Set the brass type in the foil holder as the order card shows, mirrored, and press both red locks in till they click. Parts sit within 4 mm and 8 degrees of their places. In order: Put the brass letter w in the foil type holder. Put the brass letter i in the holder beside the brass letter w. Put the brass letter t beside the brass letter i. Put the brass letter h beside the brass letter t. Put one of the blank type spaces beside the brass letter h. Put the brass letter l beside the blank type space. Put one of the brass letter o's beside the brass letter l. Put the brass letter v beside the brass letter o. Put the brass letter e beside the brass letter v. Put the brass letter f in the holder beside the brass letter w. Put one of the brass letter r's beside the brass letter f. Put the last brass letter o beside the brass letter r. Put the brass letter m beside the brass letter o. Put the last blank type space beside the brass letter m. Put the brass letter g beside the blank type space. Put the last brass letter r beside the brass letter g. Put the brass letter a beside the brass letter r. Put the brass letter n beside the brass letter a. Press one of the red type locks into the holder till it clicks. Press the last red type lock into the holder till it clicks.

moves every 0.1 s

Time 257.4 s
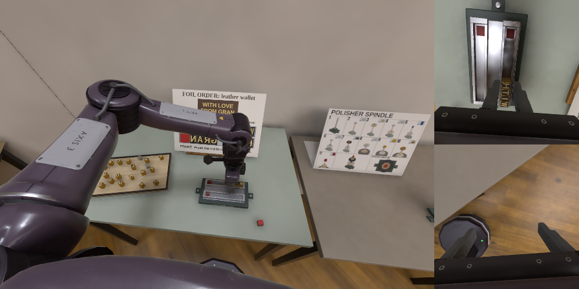C549 R664644241500600500582500443110e580621229 L513647332500600501511499599024e446550323 E511549

L485484503500495500500e491483499
L474489507500491500500e478490499
L461493512500486500500e468494497
L451497515500482500500
L444498517500479500500
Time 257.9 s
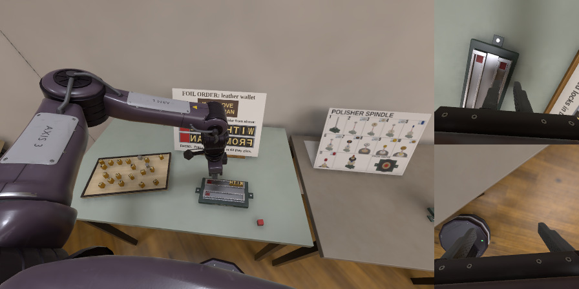C549 R664644241500600500582500443110e580622229 L494642338500600501486499599024e431544322 E511549

L442498519500478499500
L441500519500478499500
L441500518500479500500e461501483
L441500518500479500500e466499482
L441500519500478500500e468500481
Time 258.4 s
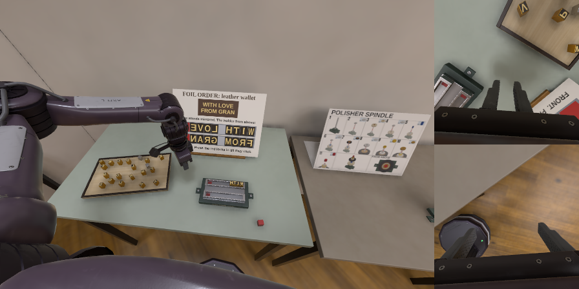C549 R664644241500600500582500443110e581621229 L462643349501600501447500585024e406545312 E511549

L441500519499478500500e473502482
L441499519499478500500e477502483
L441499519500478501500e480501484
L441499518500478501500
L441499518500478500500
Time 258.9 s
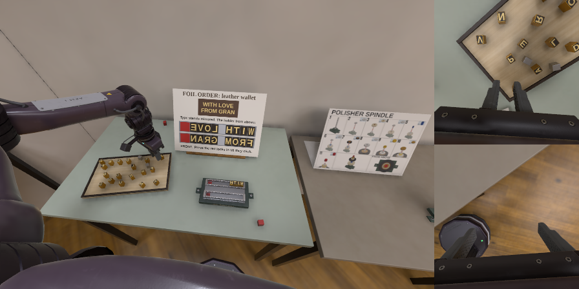C549 R664644241500600500582500443110e581621229 L430643360500600500417500555024e393546303 E511549

L444502517500479500500
L448505516500481501500
L458509514500484501500
L471515510501489500500
L483514505501494500500e505503504
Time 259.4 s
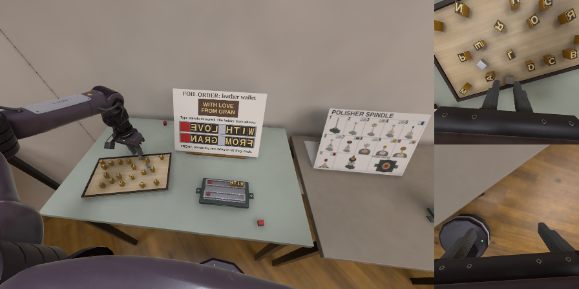C549 R664644241500600500582500443110e581621229 L407648368501600500404501529024e392550301 E511549

L493506501
hold
hold
L500499499
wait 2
L501500499
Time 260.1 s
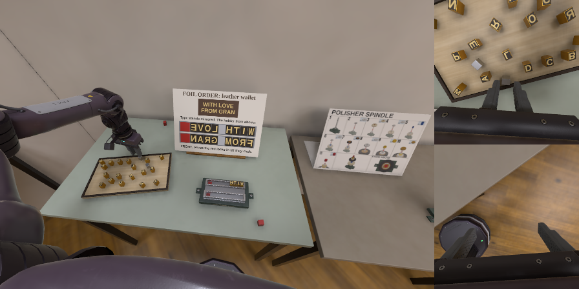C549 R664644241500600500582500443110e581621229 L407649368500600500404500528024e392550301 E511549

hold
hold
hold
L500507499500499501500
L500515499
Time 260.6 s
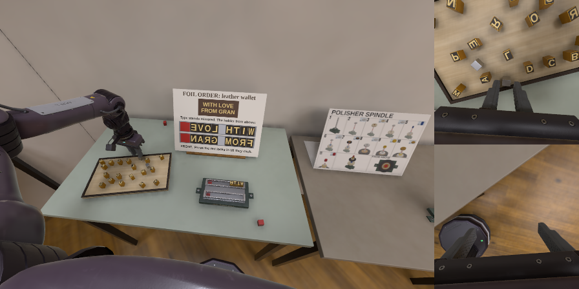C549 R664644241500600500582500443110e581621229 L407651368500600500404500527024e393550302 E511549

L500516499500499500500
L500512499
L499506498
hold
hold
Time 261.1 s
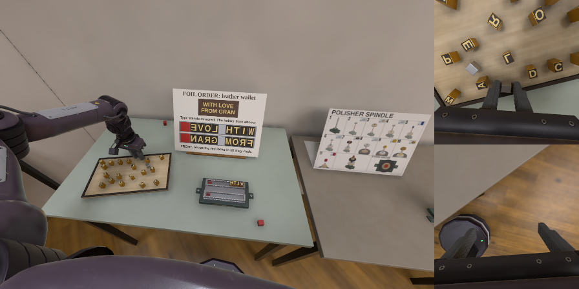C549 R664644241500600500582500443110e581621229 L407656368500600500404500526024e394553303 E511549

L500500499500500500476
hold
hold
hold
hold
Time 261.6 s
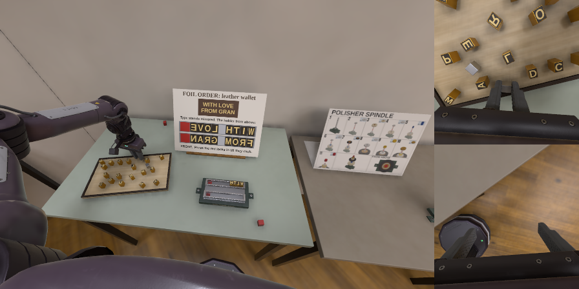C549 R664644241500600500582500443110e581621229 L407656368500600500404500526016e394553303 E511549

hold
hold
hold
L500492499
L500485499
L500478499
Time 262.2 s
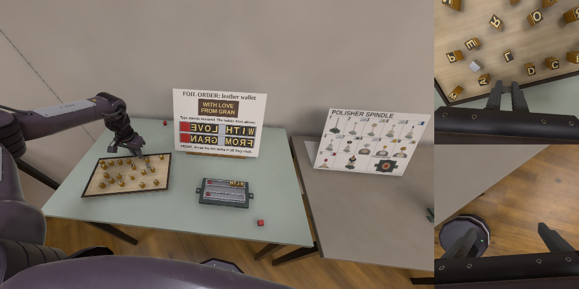C549 R664644241500600500582500443110e581621228 L407652368500600500404500526016e393552302 E511549

L501475498
L508475496500503500500
L517479492500507500500
L530485488500512500500
L542491485500516500500e503493503
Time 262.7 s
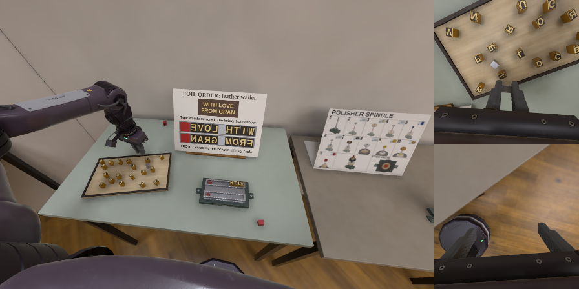C549 R664644241500600500582500443110e581622229 L417642365500600500408500539016e391548300 E511549

L550496482500520500500e507495507
L554498480500522500500e512496511
L555500479499522500500
L556499479500522499500
L556499479500522499500
